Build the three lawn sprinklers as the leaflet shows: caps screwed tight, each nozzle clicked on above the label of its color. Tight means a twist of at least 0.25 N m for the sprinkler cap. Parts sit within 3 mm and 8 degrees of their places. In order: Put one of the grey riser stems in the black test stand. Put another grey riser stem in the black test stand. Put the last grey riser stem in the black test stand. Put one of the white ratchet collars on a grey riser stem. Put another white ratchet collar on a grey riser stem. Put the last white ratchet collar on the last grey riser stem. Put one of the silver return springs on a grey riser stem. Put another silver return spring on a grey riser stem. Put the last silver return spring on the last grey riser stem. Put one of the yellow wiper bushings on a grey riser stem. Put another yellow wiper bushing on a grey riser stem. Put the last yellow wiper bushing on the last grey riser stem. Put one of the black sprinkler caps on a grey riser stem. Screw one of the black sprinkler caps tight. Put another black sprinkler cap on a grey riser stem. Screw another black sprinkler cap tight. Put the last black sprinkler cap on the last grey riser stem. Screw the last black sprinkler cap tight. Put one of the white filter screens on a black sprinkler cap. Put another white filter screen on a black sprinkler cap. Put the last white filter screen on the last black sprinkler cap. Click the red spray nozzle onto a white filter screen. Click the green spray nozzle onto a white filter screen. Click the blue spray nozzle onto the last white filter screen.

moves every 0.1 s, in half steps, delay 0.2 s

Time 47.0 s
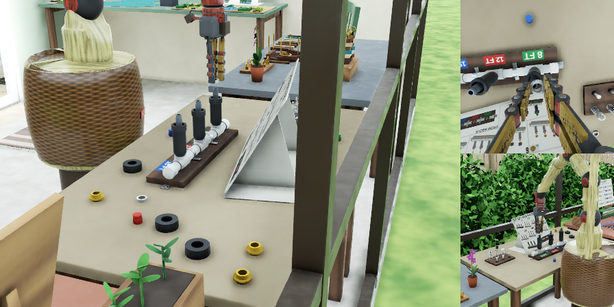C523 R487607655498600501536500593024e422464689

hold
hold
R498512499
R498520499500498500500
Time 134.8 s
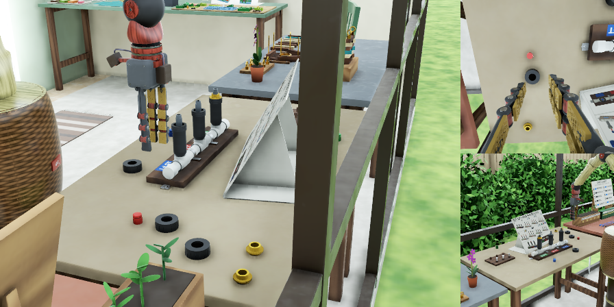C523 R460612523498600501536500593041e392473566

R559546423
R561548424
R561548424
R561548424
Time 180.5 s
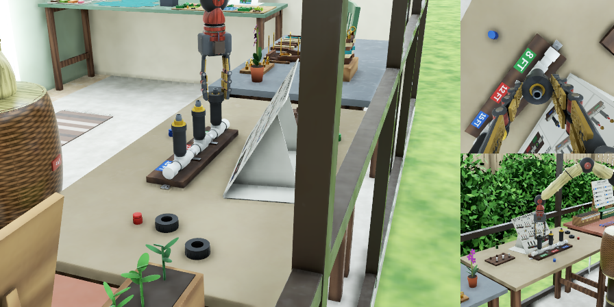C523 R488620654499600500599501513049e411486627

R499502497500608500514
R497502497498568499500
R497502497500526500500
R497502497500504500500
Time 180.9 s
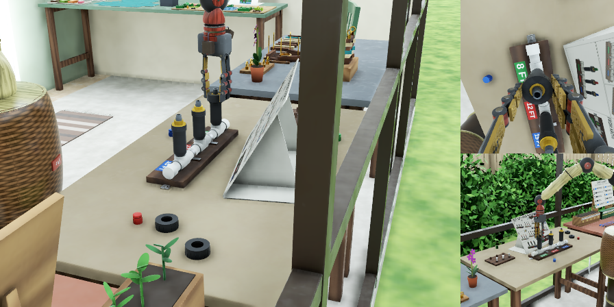C523 R488620654499600500578500438049e411485627

hold
hold
R498498499
hold
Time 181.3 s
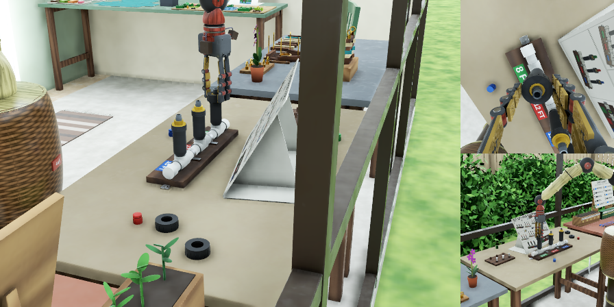C523 R488620654499600499575500434060e411486627

R498500499500492500500
R498500499500452500500
R498500499500408500500
R499500497500388500500
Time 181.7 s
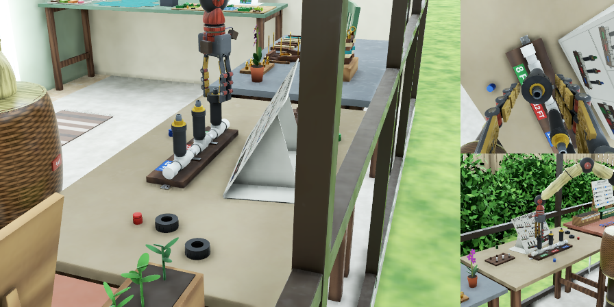C523 R488620654499600499579500439063e411486627

R497500497500384500500
R497500497500384500500
R496500498500384500500
R498500499500384500500
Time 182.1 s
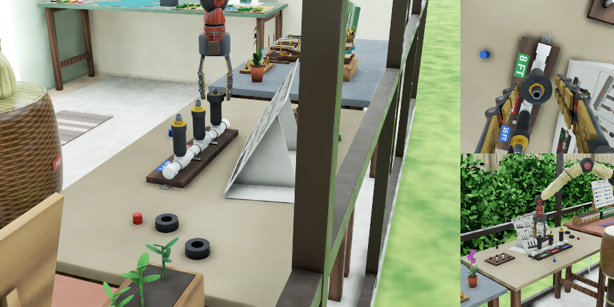C523 R488620654499600499596501528063e411486627

R499500497500384500500
R499500497500384500500
R499500497500384500500
R498500499500384500500
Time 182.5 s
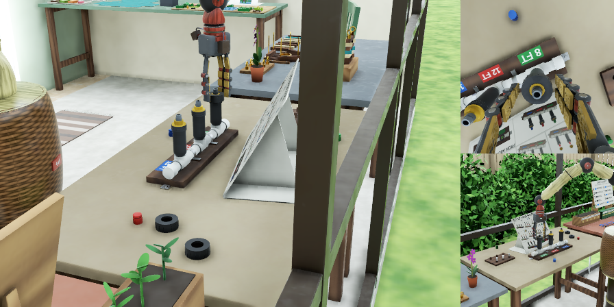C523 R488620654499600499550501587063e411485627

R498500499500384500500
R496500498500384500500
R497500497500384500500
R499500497500384500500
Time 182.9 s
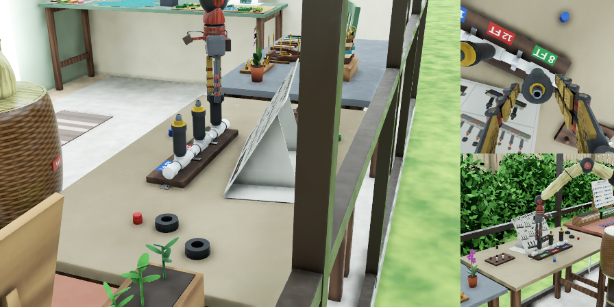C523 R488620654499600499466500594063e411485627

R498500499500384500500
R498500499500384500500
R498500499500384500500
R498500499500384500500
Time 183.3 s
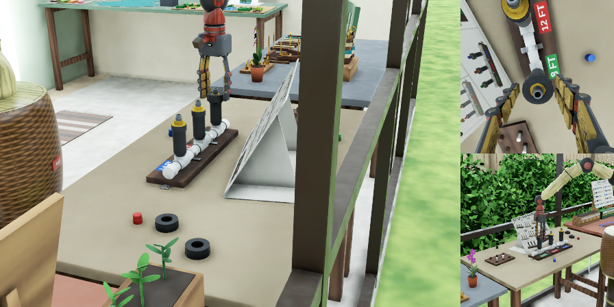C523 R488620654499600499403499524063e411486627

R496500498500384500500
R496500498500386500500
R499500497500394500479
R499500497501432498500
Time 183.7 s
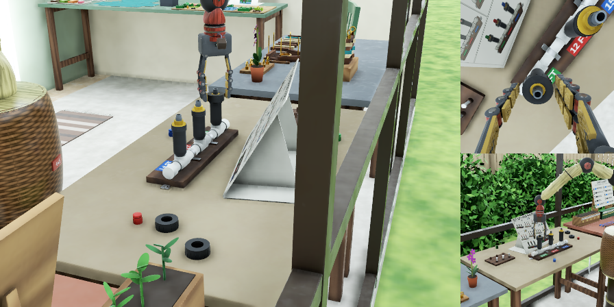C523 R488620654499600499413499450063e411486627

hold
R496500498500496500500
hold
hold
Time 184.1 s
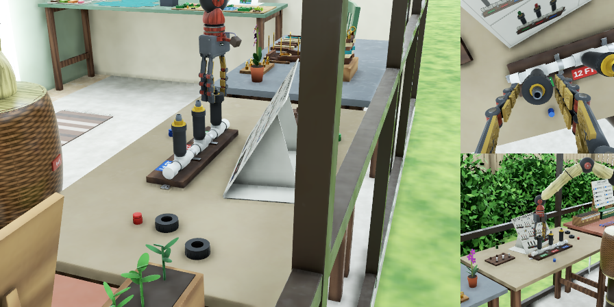C523 R488620654500600499440499420058e411485627

hold
hold
hold
R498500499500500500490
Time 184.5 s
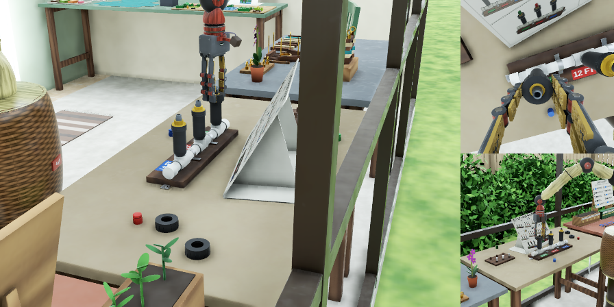C523 R488620654499600499440499420050e411485627

hold
hold
hold
hold
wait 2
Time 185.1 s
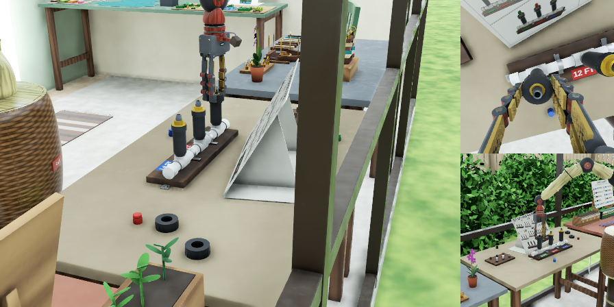C523 R488620654499600499440499420050e411486627

R499500497500550500500
R499502497500598500500
R499502497500614500500
R498502499501616498500
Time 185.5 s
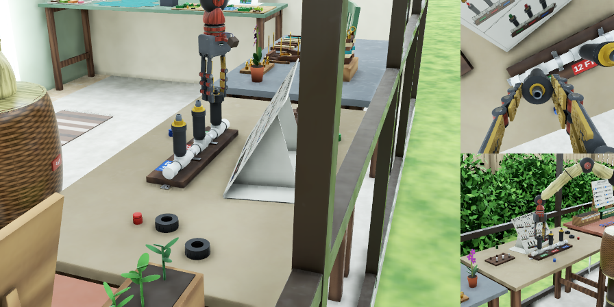C523 R488620654499600499411499455050e411486627

R498502499500616500500
R498502499500616500500
R499502497501616498500
R499502497501616498500
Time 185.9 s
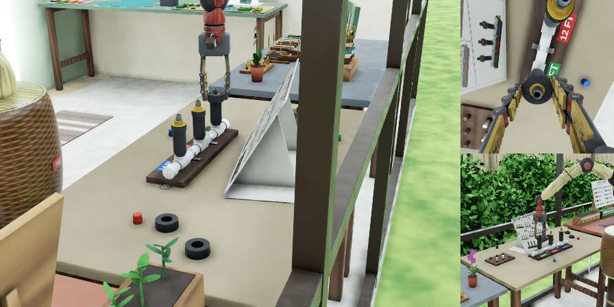C523 R488620654499600499408499539050e411486627

R499502497500616500500
R499502497500616500500
R499502497501616498500
R499502497501616498500
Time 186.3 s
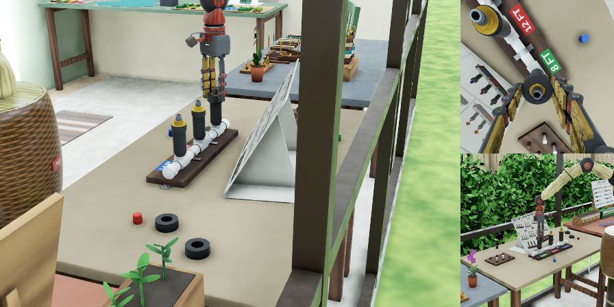C523 R488620654499600499470500595050e411486627

R499502497500616500500
R499502497500616500500
R499502497500618500500
R499502497500618500500
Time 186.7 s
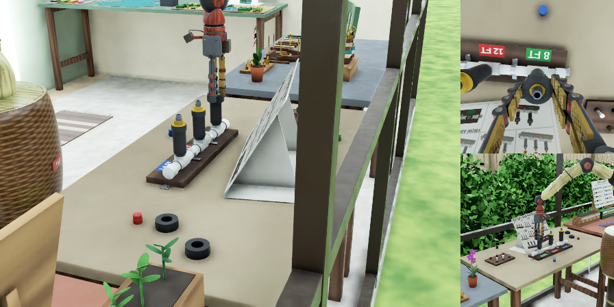C523 R488620654499600500554501584050e411486627

R499502497500616500500
R499502497500616500500
R499502497500616500500
R499502497500616500500
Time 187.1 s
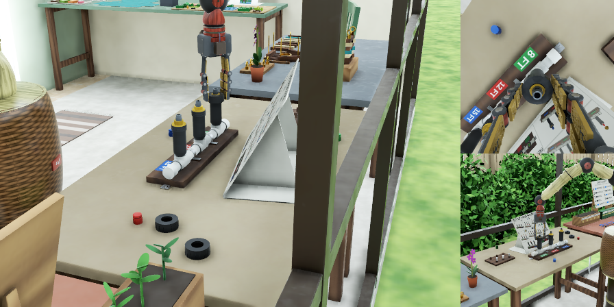C523 R488620654499600500599501513050e411486627

R499502497500616500500
R499502497500608500513
R499502497500568500500
R499502497500524500500
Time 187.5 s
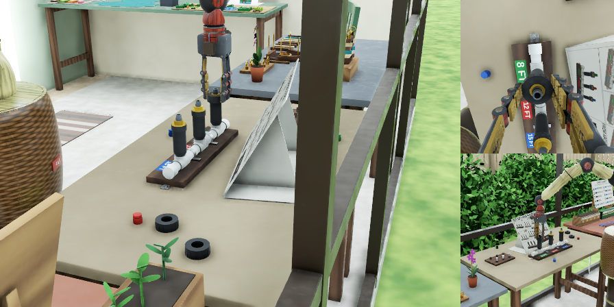C523 R488620654500600500578500438050e411486627

hold
hold
hold
R496498498500500500500
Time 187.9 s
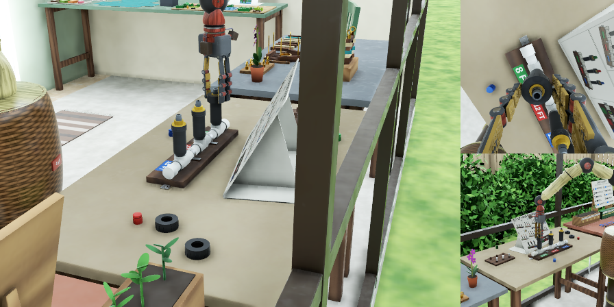C523 R488621654499600499575500434063e411486627

hold
R498500499500492500500
R498500499500452500500
R496500498500408500500
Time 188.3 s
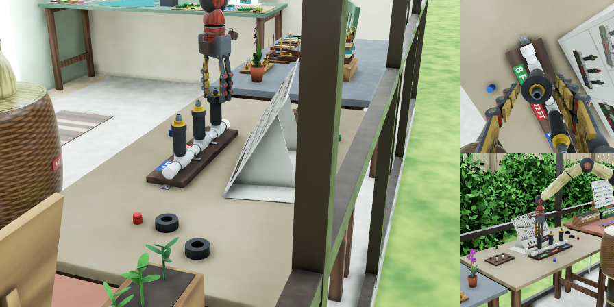C523 R488621654499600499579500439063e411486627

R497500497500388500500
R497500497500384500500
R499500497500384500500
R498500499500384500500
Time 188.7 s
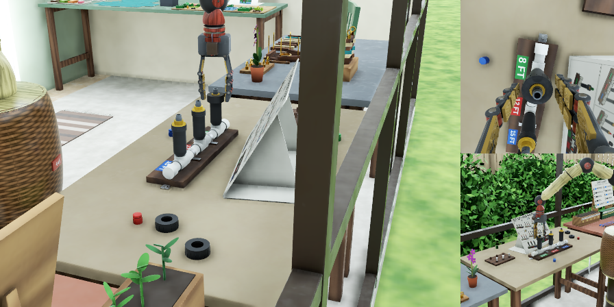C523 R488620654499600499598501517063e411486627

R498500499500384500500
R499500497500384500500
R499500497500384500500
R499500497500384500500
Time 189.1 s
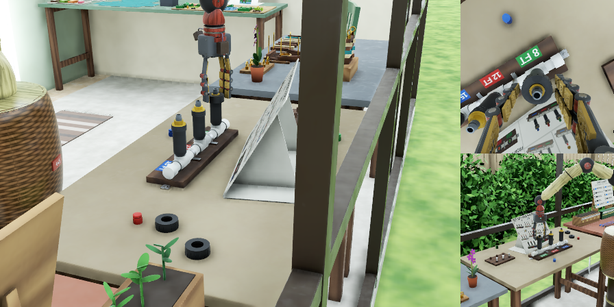C523 R488620654499600499559501581063e411486627

R496500498500384500500
R496500498500384500500
R498500499500384500500
R499500497500384500500
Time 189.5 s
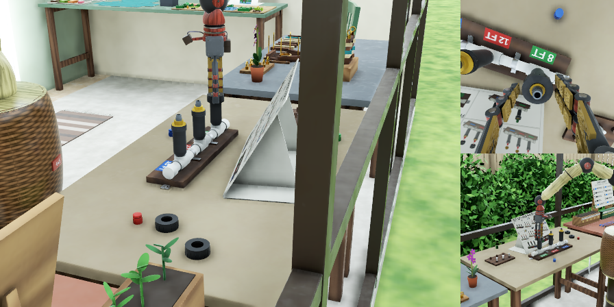C523 R488620654499600499466500594063e411486627

R499500497500384500500
R498500499500384500500
R498500499500384500500
R498500499500384500500
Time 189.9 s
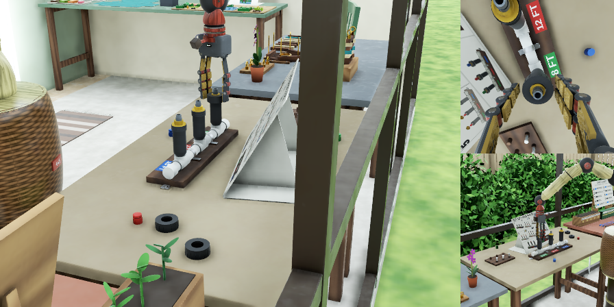C523 R488620654499600499411499545063e411486627

R496500498500384500500
R496500498500384500500
R496500498501384498500
R499500497501392498479
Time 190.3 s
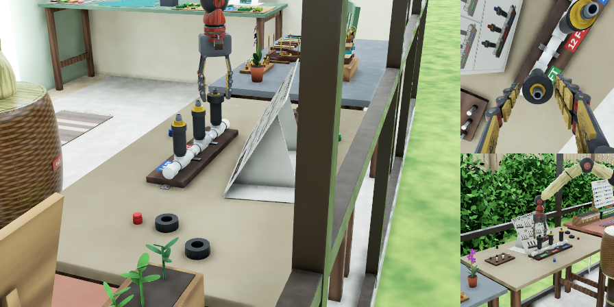C523 R488620654499600499408499460063e411486627

R499500497500434500500
R498500499500476500500
hold
hold
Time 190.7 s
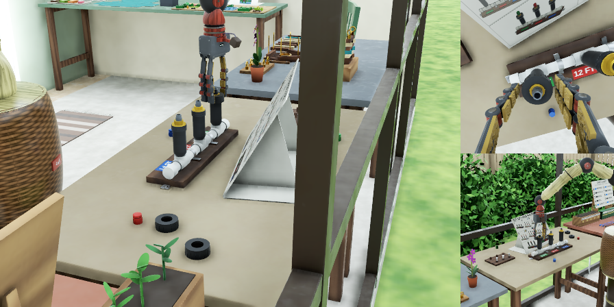C523 R488620654499600499440499420063e411486627

hold
hold
hold
hold
